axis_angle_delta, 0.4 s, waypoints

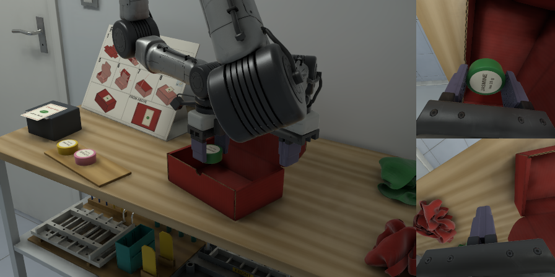R 250 -226 1022, 0 -1 -100, -40 92 0, 0. L 147 -36 965, 0 1 -100, 92 40 0, 56. Base. Camera -171 -1025 1472, 27 87 -42, 95 -30 0

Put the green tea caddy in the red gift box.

right position: 0.0 0.0 0.0; gripper: 0.0
left position: 6.4 -4.6 0.0; rotation: -0.65 -0.74 0.17 0.2; gripper: 5.3
